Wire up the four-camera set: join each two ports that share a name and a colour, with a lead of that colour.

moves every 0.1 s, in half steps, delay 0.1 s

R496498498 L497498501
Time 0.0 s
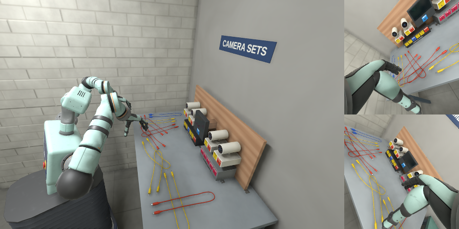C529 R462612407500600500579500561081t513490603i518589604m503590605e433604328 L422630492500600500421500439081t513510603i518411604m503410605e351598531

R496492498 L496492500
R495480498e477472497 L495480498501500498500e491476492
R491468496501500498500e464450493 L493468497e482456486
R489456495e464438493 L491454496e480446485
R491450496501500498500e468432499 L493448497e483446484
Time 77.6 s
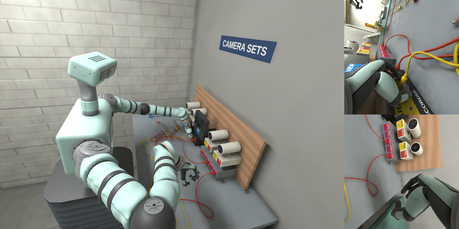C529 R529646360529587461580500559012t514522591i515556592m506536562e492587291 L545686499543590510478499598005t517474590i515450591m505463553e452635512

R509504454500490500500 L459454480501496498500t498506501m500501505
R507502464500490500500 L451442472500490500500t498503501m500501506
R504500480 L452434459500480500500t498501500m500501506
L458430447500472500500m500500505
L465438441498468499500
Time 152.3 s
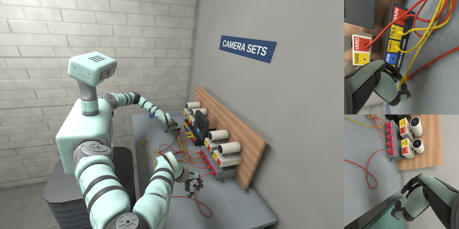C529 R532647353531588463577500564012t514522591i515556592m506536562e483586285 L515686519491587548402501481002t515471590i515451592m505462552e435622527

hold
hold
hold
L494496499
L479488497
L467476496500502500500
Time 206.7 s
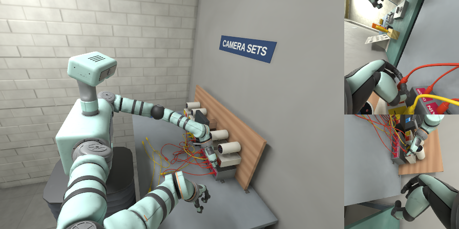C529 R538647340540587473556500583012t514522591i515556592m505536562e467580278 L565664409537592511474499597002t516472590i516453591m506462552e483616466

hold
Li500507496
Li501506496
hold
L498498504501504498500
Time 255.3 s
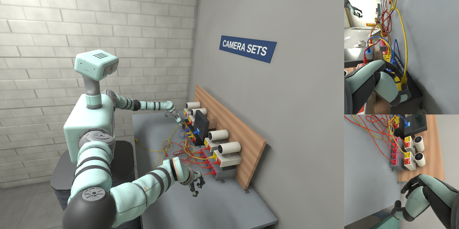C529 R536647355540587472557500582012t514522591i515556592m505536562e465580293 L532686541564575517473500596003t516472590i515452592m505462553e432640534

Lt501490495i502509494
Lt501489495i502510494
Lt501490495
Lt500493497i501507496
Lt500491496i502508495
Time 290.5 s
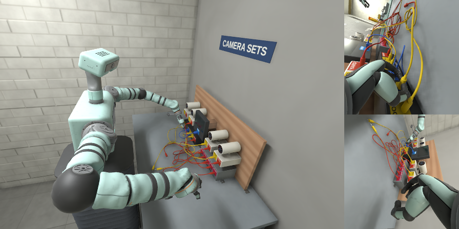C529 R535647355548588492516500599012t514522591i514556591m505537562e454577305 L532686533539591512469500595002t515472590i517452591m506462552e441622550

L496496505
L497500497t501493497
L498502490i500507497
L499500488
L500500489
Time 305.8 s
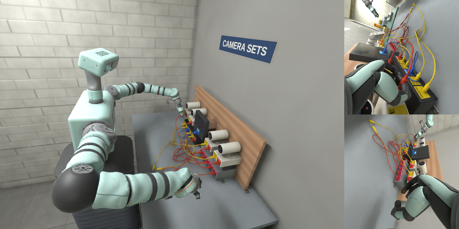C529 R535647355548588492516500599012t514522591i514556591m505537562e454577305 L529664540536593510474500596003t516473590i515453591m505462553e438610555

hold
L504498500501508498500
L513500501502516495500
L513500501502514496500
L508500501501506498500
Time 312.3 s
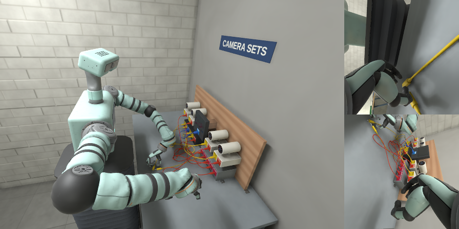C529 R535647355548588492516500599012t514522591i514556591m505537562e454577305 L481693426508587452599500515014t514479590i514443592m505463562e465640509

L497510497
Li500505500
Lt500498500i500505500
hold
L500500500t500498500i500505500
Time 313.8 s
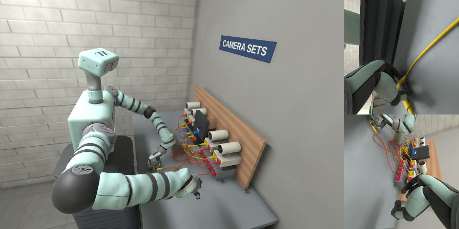C529 R535647355548588492516500599012t514522591i514556591m505537562e454577305 L481695426508587452599500515001t515471589i515452591m506463556e464640508

L498480505501496498500i503514491m500500498
L497458512500490500500
L497438523500482500500t501492497i502510494m500500498
L496424533502470501500t501494498i502509495m500499498
L496418549502456501500t501492497i502510494e486452581
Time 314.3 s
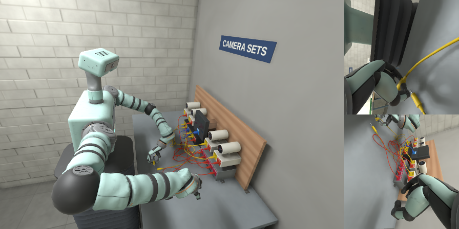C529 R535647355548588493516500599012t514522591i514556591m505537562e454577305 L481683430515588455595499530001t515471589i516452591m506463553e464634518

L498420560501446503500t501490496i502511493
L499430567499440502500t502488494i502513491
L502438571499436502500t502487493i502514490
L505446574499434502500
L505454579499434502500t502486494i503516490
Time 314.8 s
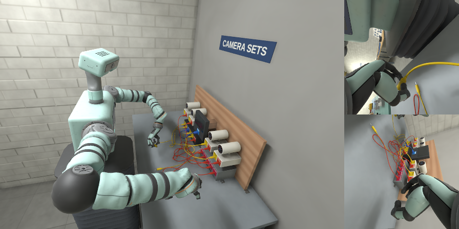C529 R535647355548588493516500599012t514522591i514556591m505537562e454577305 L482665449537588471563499577001t515471589i516452591m506462552e451621543

L507464588499438502500
L512472597499440502500
L515480600501444503500
L520484600501446503500
L522488599499448502500
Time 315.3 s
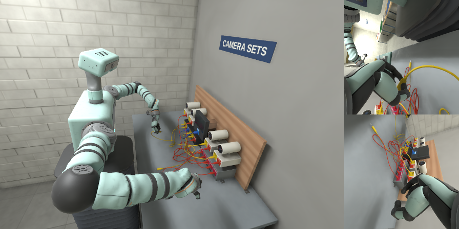C529 R535647355548588493516500599012t514522591i514556591m505537562e454577305 L486658476545589495511500599001t515471590i516453592m506462552e428609559

L526490601500450500500t502488495i503513491
L528490600502454501500t501489496i502512492
L530490601501460503500t501491497i502511493
L533492600499468502500t501489495i502512492
L536496598500476500500t501491496i501511493
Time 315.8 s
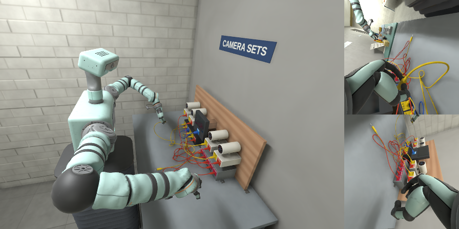C529 R535647355548588492516500599012t514522591i514556591m505537562e454578305 L494656505542590512471501596002t514471590i518453592m506462552e413601563

L537498599500486500500t502492497i500510494
L539502600t502491496i500511493
L543508595502500501500t502489495i502512492
L547514593502502501500t502487493i502513490
L552520590502504501500t502485493i501515489
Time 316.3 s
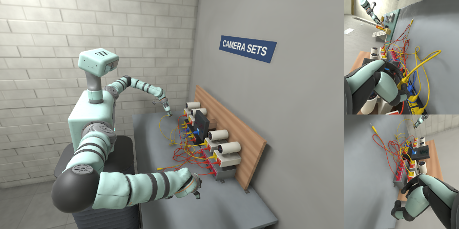C529 R535647355548588492516500599012t514522591i514556591m505537562e454578305 L506658532540590514466501594002t515472590i517453592m506462552e413603563

L555522583502504501500t502485492
L558520567500506500500t502485493
L555516548502506501500
L547512532502506501500e562518477
L536508518502506501500
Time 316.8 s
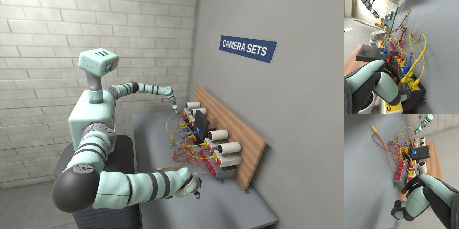C529 R535647355548588492516500599012t514522591i514556591m505537562e454577305 L521664549540591511471501596002t515471590i515453592m506462552e428613559

L516502507502504501500
hold
L498496499t502490496i503511492
Lt501494498i502508495
hold
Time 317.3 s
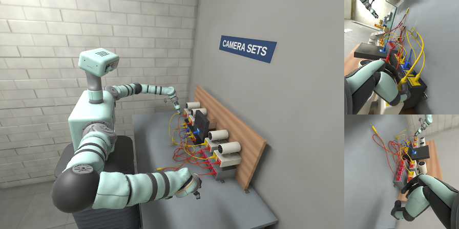C529 R535647355548588492516500599012t514522591i514556591m505537562e454577305 L524664551540591511473501596002t516472590i515453592m506462552e432614557

hold
hold
L497498497
L497498497
hold
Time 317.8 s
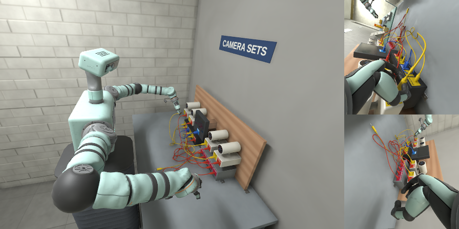C529 R535647355548588492516500599012t514522591i514556591m505537562e454577305 L524664550540591511473500596002t516472591i517453592m506462552e432614557

hold
L507496499498488504500
L515494500499480508500
L511496500499486506500
hold
hold
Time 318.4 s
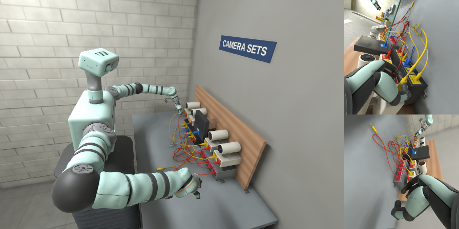C529 R535647355548588492516500599012t514522591i514556591m505537562e454577305 L526664550535593513464500593002t516472591i517453592m506462552e434613556

hold
L496496500
L497496501
L501496503
L504496502
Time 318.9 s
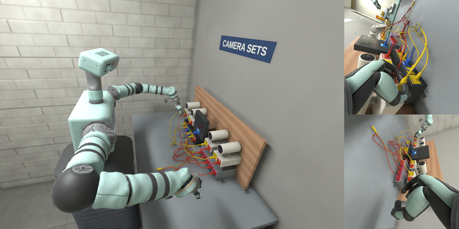C529 R535647355548588492516500599012t514522591i514556591m505537562e454577305 L526664551535593513464500593002t516472591i517453592m506462552e434613556

L504496502
L504496502
L505496502
L505498502
L504498502
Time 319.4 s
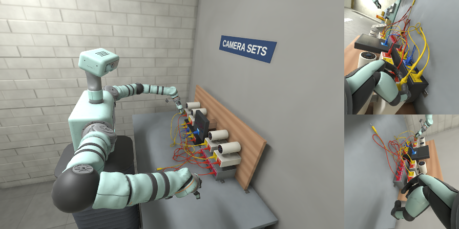C529 R535647355548588492516500599012t514522591i514556591m505537562e454577305 L528664551535593513464500593002t515472591i517453592m506462552e436613555

L500496500
Lt501492497i500509494
Lt501493497i500508494
Lt501492497i501509494
Lt501491496i502510493
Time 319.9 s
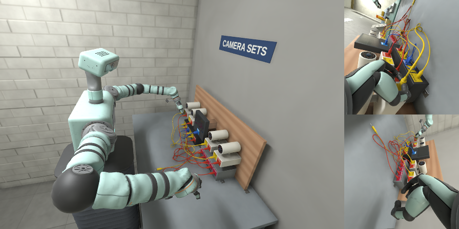C529 R535647355548588492516500599012t514522591i514556591m505537562e454577305 L528664551535593513464500593003t515472591i515452592m506462552e436613555

Lt502489495i503512492
Lt501492497i501509494
Lt501493497i500508495
Lt501492497i501509495
Li501509494
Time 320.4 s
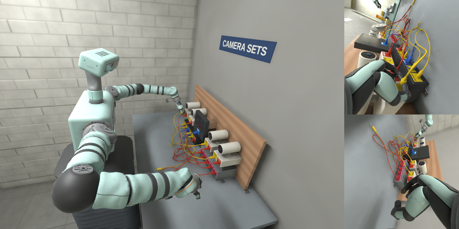C529 R535647355548588492516500599012t514522591i514556591m505537562e454577305 L528664551535593514464500593003t516472591i517452591m506462552e436613555

Lt501493497i500508495
Lt501491497i502509494
Lt501490496i502511493
Lt502488495i503512492
Lt502490496i502511493
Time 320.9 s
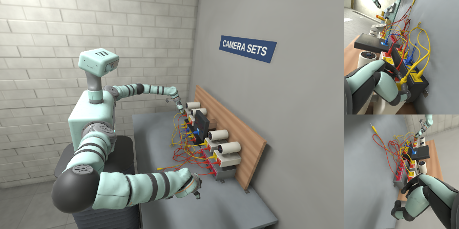C529 R535647355548588492516500599012t514522591i514556591m505537562e454577305 L528664551535593514464500593002t516472591i517453592m506462552e436613555

Lt501494498i500508495
Lt501492497i502509494
Lt501491496i502511493
L499498502t501493497i501509495
L503498503
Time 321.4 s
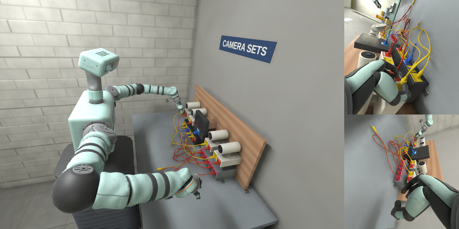C529 R535647355548588492516500599012t514522591i514556591m505537562e454577305 L528664551535593514464500593002t516472591i518453592m506462552e436613555

L505498502i500509495
L509498504t501490496i502510493
L511500505t502488495i503512492
L511500505t501486493i501514490
L514498504t501484491i500515489
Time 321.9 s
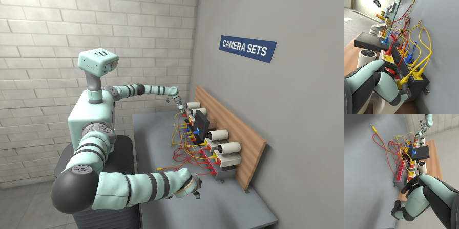C529 R535647355548587492516500599012t514522591i514556591m505537562e454578305 L530665552535593513464500593002t516472590i516453591m506462552e439614553

L515498506t501483491i503516488
L516498507t501484492
L513498506
Lt500484491i503516490
hold
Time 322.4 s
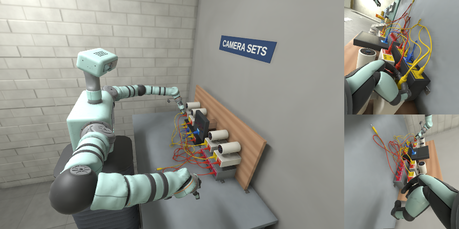C529 R535647355548587493516499599012t514522591i514556591m505537562e454578305 L531665552535593514464500593001t517471589i516453591m506462552e442615552

hold
L505496504
L499496502500500500500t500488494i502512493
L500496500t500496498i501505497
L498496499t500501500i500500499
Lt500501500i500499500
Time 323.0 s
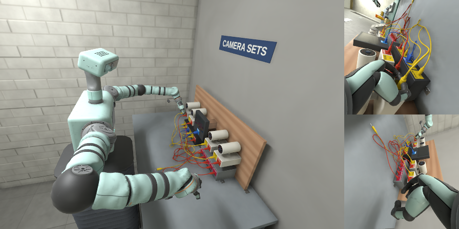C529 R535647355548588492516500599012t514522591i514556591m505537562e454578305 L531665552535593514465500594002t517472589i516452591m506462552e440614553

L496496500t500501500i500498500
L482490496t500502500i500498500
L465484491t500505501i499493500m500501502
L447478488t499507501i499493500m500501505
L433474484498498499500t498504500m500502506e434470532
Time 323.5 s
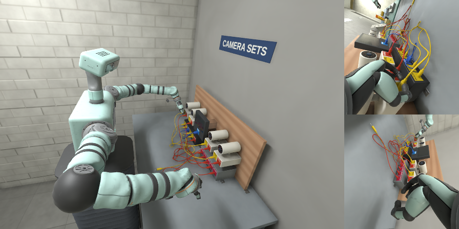C529 R536647355548588492516500599012t514522591i514556591m505537562e454577305 L526663551535593514464499593009t516476590i515447591m506462553e432612558

L426470479499490497500t498500500m500501506
L424466473501480498500m500500505
L432468470501470498500i499500500m500500504
L444474469501462498500
L453478468501462498500
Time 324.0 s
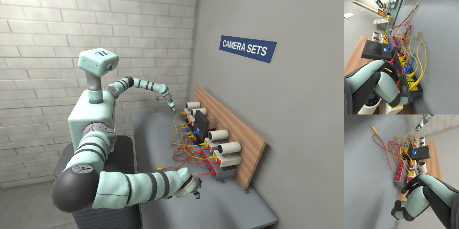C529 R535647355548588492516500599012t514522591i514556591m505537562e454577305 L508655544534591522447499585012t514478590i514443591m506464561e410598564

L458482471502466496500
L463486475502470496500
L465486476499472497500
L467486477501472498500
L467486477503472499500
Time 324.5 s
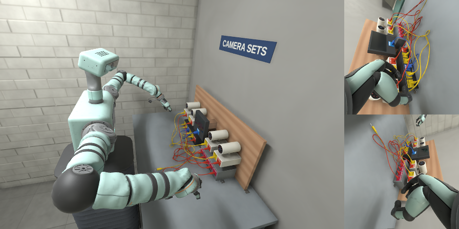C529 R535647355548588492516500599012t514522591i514556591m505537562e454577305 L497651537528590533424500565012t514477590i514443591m506464562e402590563

L463486475501468498500
L461486474501464498500
L463486475503460499500
L467486475503458497500
L476488481503460497500
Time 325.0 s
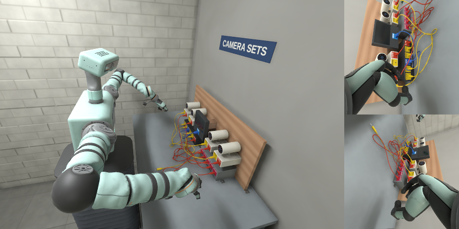C529 R535647355548588492516500599012t514522591i514556591m505537562e454577305 L487648531517589543407500536012t514477590i514443591m506464562e402590563

L483492488504466500500
L491496496502480501500
L496498498500492500500
hold
hold
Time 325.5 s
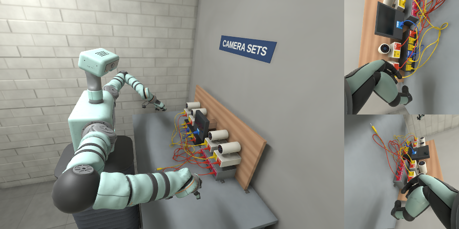C529 R535647355548588492516500599012t514522591i514556591m505537562e454577305 L484647528508588548401500516012t514477590i514443591m506464562e407592563

hold
hold
B500504500
B500516500
B500532500
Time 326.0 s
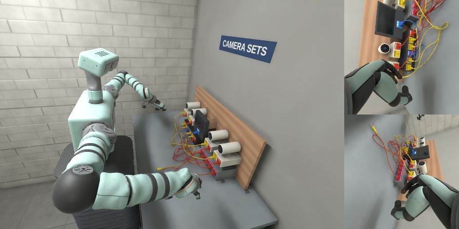C529 R535648356547588493516499599012t514522591i514556591m505537562e453577308 L484646529508587548401500516012t514477590i514443591m506464562e406592566

B500544500
B500550500
B500549500
L499496497 B500541500
B500527500
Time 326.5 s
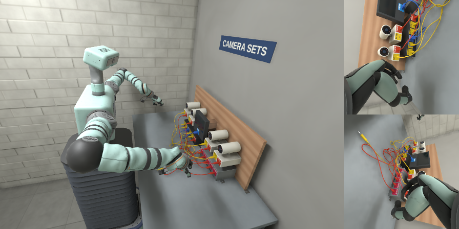C529 R527646384548587492516501599012t514522591i514556591m505537562e446577332 L476648557508588547401501516012t514477590i514443591m506464562e399592590

hold
hold
hold
hold
hold
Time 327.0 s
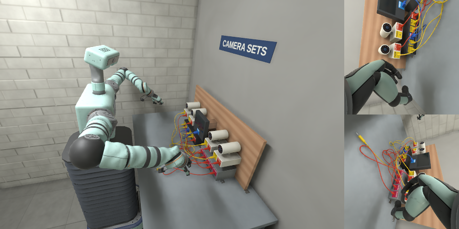C529 R528648383548588493516499599012t514522591i514556591m505537562e446577334 L477646556508587548401500516012t514477590i514443591m506464562e399592592

hold
hold
hold
hold
hold
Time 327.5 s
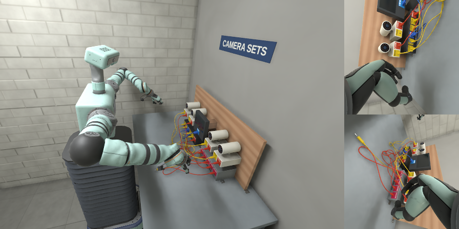C529 R527647385548588492516500599012t514522591i514556591m505537562e446577334 L476647558508588548401500516012t514477590i514443591m506464562e399592592

R489504504500486500500
R478512515500470500500
R465522524500466500500
R453534532500466500500
R441546540500464500500
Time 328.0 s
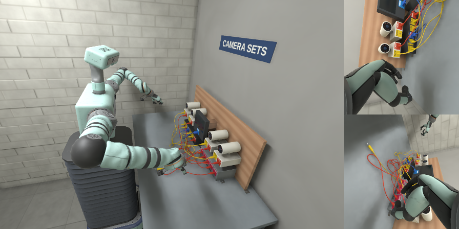C529 R520653389548588504492500600012t514522591i514556591m505537562e447579334 L476647557508588548401500516012t514477590i514443591m506464562e399592592

R432554545500462500500
R428558545500462500500
R426560544500460500500
R427562538500452500500
R431560529500446500500
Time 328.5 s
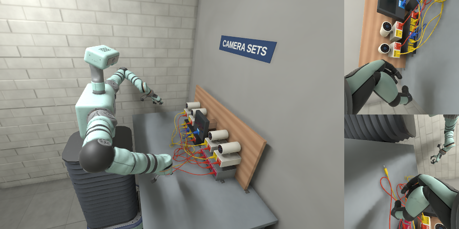C529 R501670402543587522454500589012t514522591i514556591m505537562e453584335 L476647557508588548401500516012t514477590i514443591m506464562e399592592

R454544502500442500500
R477528477499436502500
R498512460499434502500
R511502450500436500500
R514498454498436499500e530530511
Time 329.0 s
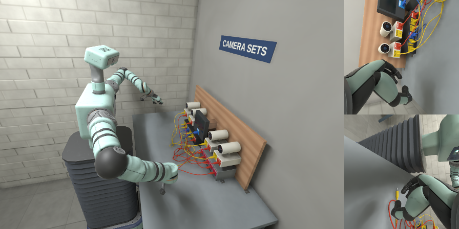C529 R495677396523587544412500548012t514523591i514556591m505537562e461592337 L476647557508588548401500516012t514477590i514443591m506464562e399592592

R514496463498434499500e532536512
R512496473497434501500e540534519
R509496484497434501500e543526526
R506496496498434499500
R503496508499434497500
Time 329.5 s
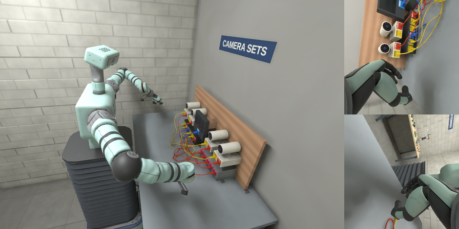C529 R497677390493587549401500486012t514523591i514556591m505537562e471600342 L476647557508587548401500516012t514477590i514443591m506464562e398592592

R497498521498434499500
R495496531498436499500
R493496541499434497500
R491496551498434499500
R487496560498434499500
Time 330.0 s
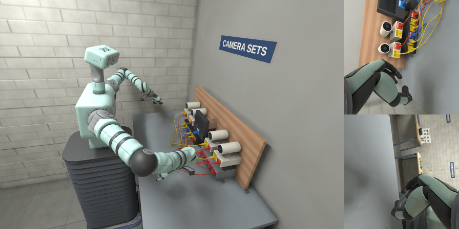C529 R495677399466587535429500430012t514523591i514556591m505537562e483605353 L476647557508587548401500516012t514477590i514443591m506464562e398592592

R485498565500436500500
R484498567500436500500
R484496567501434498500
R483498564500434500500
R483502560500436500500
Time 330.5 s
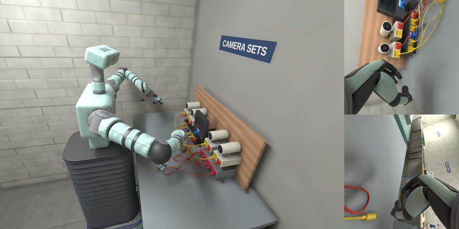C529 R490677416452587507485500401012t514523591i514556591m505537562e495609373 L476647558508588548401500516012t514477590i514443591m506464562e398592592

R486518546500442500500
R490536533500450500500e516524557
R495542517503462499500e508522541
R495536507503472499500
R496520500
